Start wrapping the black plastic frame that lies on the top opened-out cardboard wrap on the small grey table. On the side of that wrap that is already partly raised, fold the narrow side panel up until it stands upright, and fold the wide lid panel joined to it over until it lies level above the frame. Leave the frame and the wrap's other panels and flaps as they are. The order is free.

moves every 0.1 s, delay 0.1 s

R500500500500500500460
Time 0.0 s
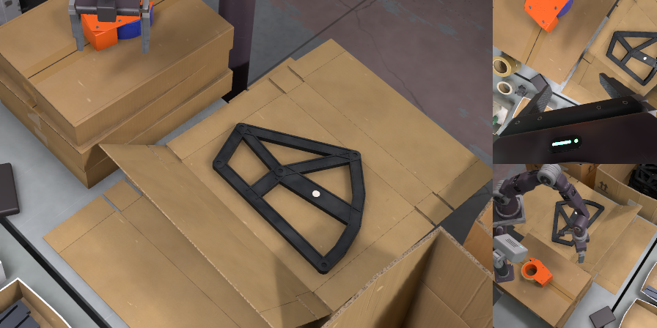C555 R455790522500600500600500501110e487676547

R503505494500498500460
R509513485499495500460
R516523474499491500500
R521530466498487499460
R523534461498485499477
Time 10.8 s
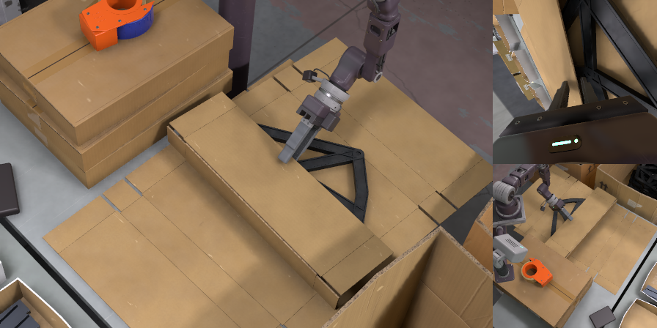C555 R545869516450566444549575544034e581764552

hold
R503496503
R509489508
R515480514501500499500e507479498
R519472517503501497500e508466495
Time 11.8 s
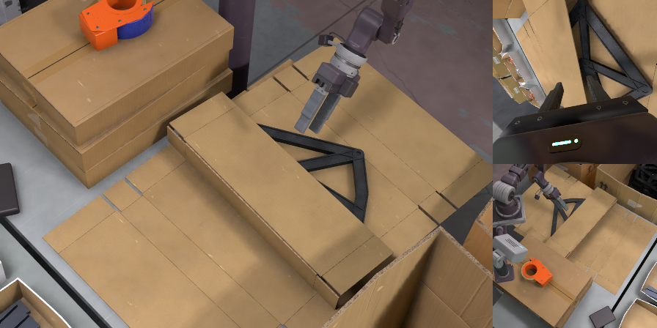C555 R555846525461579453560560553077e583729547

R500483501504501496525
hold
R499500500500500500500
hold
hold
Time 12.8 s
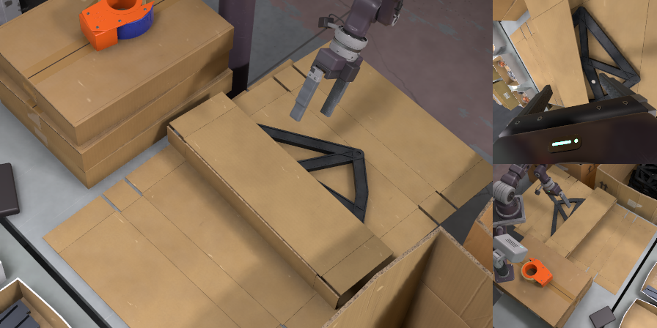C555 R555839526466584458563554556109e581723545

hold
hold
hold
hold
hold
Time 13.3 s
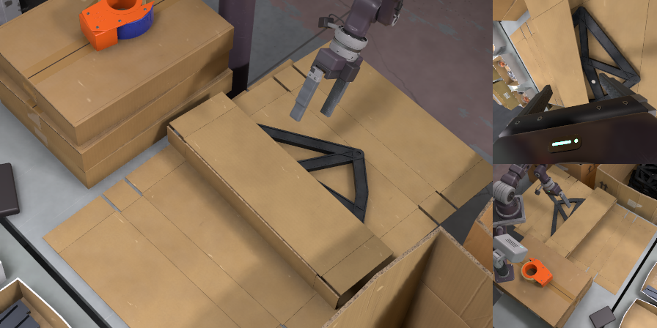C555 R555839526466584458563554556109e581723545

done
